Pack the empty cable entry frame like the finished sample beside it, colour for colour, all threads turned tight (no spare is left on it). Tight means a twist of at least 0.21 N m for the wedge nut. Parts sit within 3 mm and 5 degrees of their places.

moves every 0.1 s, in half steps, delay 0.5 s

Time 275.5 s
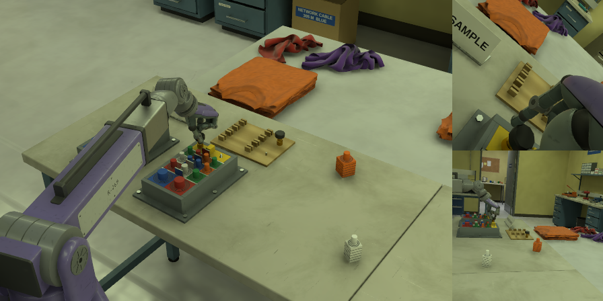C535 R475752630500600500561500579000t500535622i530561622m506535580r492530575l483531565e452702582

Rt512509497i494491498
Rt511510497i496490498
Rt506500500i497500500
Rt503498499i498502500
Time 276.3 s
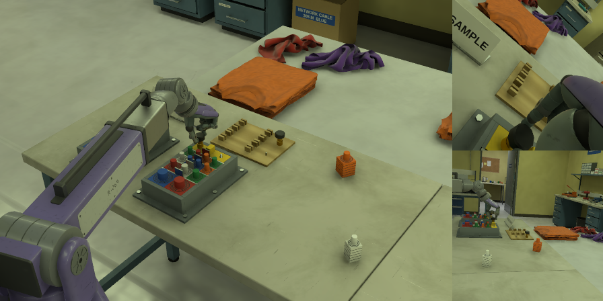C535 R475752630500600500561500579008t514528623i516568623m506535580r492530575l483531565e452702582

Rt482508500i516492499
Rt488509500i510491499
Rt497510500i502491499
Rt506511499i496490498
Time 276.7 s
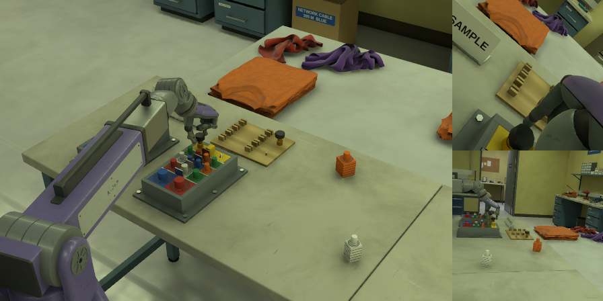C535 R475752630500600500561500579014t515524622i516572623m506535580r492530575l483531565e452702582

Rt509511499i494489498
Rt509507499i495492498
Rt509506499i494493498
Rt510505499i494494499
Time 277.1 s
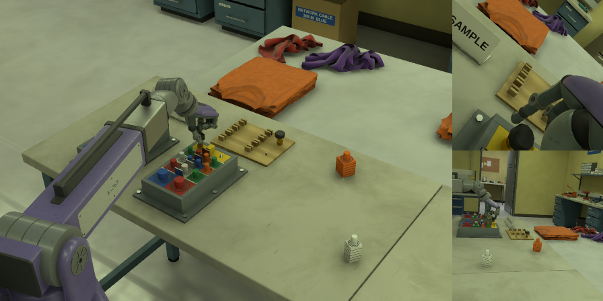C535 R475752630500600500561500579003t497531622i532564623m506535580r492530575l483531565e452702582

Rt511505498i493494498
Rt512506498i492493498
Rt513507497i492492498
Rt512508497i492491498
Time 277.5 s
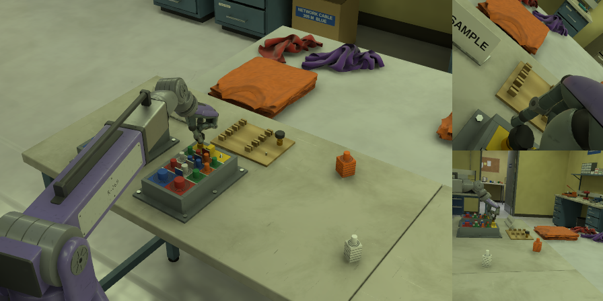C535 R475752630500600500561500579000t500535622i530561622m506535580r492530575l483531565e452702582

Rt511510497
Rt509511497i497489498
Rt504499499i498501500
Rt503496499i498505500
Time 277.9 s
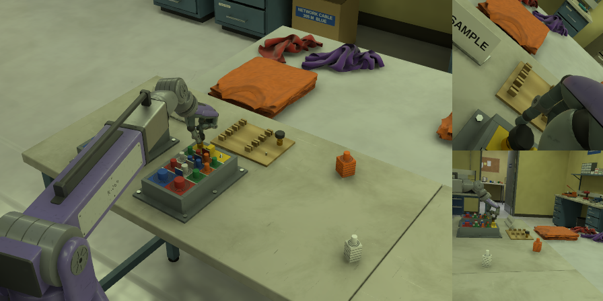C535 R475752630500600500561500579005t506530622i523566623m506535580r492530575l483531565e452702582

Rt502496499i499505500
Rt496498500i505503501
Rt487501500i512499501
R501500497t482506500i516494500
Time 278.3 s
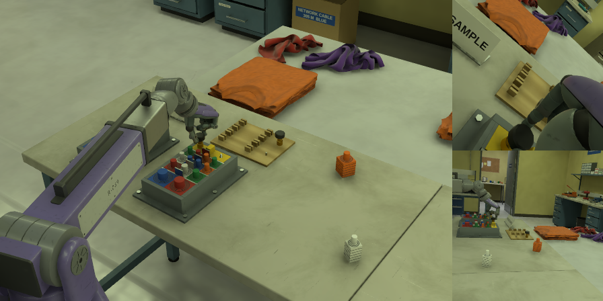C535 R475752630500600500561500579008t514528623i515567623m506535580r492530575l483531565e452702582

Rt484508500i514492499
Rt494510500i506491499
Rt503511499i498490498
Rt509512499i494489498
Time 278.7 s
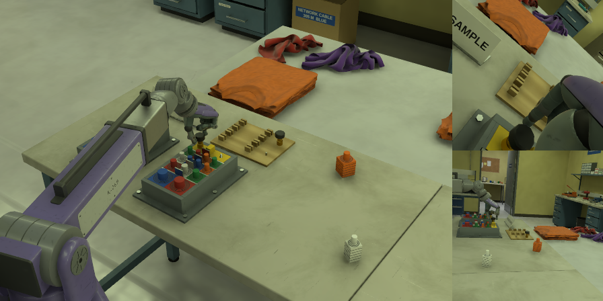C535 R475752630500600500561500579014t514524622i517572623m506535580r492530575l483531565e452702582

Rt510507499i494492498
hold
Rt509505499i494493499
Rt510505498i493493498
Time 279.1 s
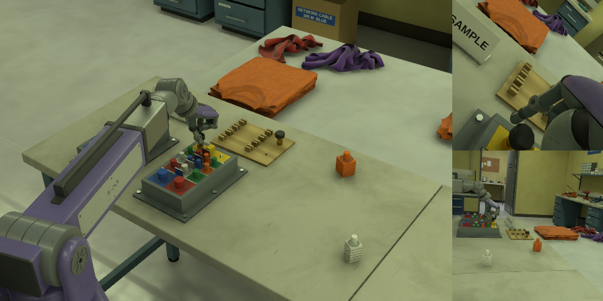C535 R475752630500600500561500579001t497533622i532563623m506535580r492530575l483531565e452703582

Rt511505498i492493498
Rt512506498i492492498
Rt512508497i492491498
Rt512509497i494490498
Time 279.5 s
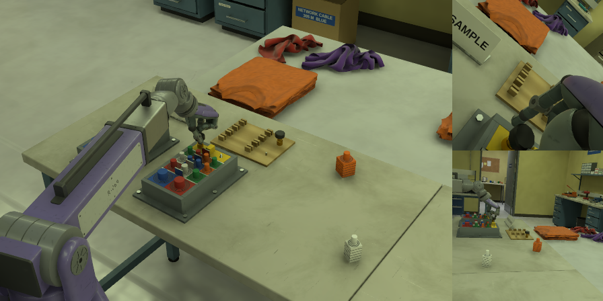C535 R475752630500600500561500579000t501534622i530562623m506535580r492530575l483531565e452703582

hold
Rt505500500i497501500
Rt504497499i498504500
Rt503496499i498505500
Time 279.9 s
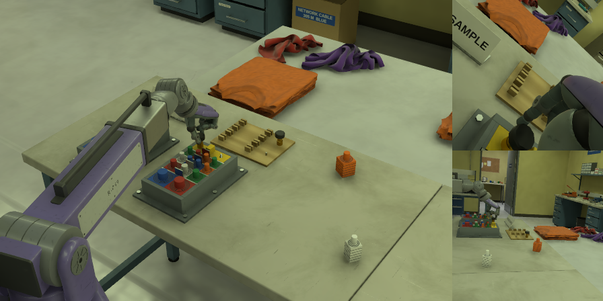C535 R475752630500600500561500579006t507530622i522567623m506535580r492530575l483531565e452703582

Rt499497499i502503500
Rt490499500i509501501
Rt483504500i515496500
Rt483508500i516493499
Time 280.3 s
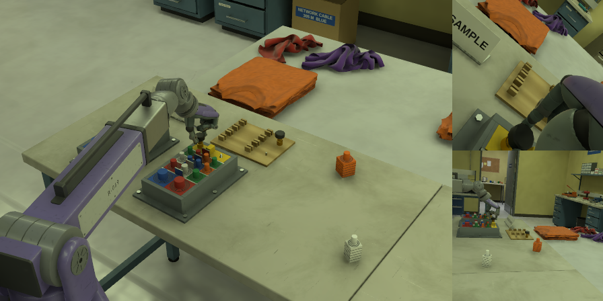C535 R475752630500600500561500579010t514527623i515568623m506535580r492530575l483531565e452703582

Rt490510500i509491499
Rt499510500i501491499
Rt507511499i495489498
Rt509511499i494489498
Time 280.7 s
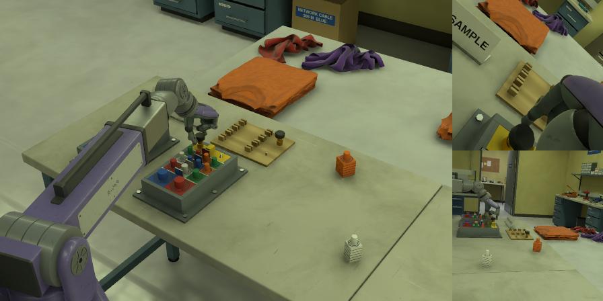C535 R475752630500600500561500579014t510524622i520572624m506535580r492530575l483531565e452703582

Rt509506499i495492498
Rt509506499i494493498
Rt510505499i493494499
Rt511505498i492494498
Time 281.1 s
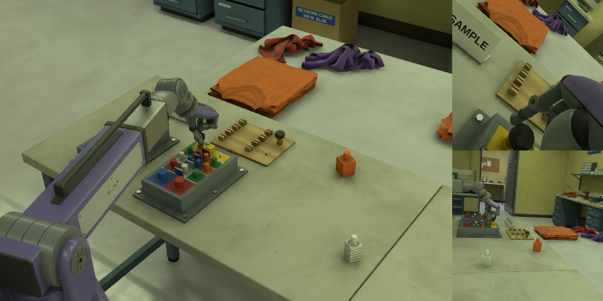C535 R475752630500600500561500579000t498534622i532562623m506535580r492530575l483531565e452703582

Rt512506497i492494498
Rt513507497i492492498
Rt512509497i493491498
Rt511510497i495490498
hold
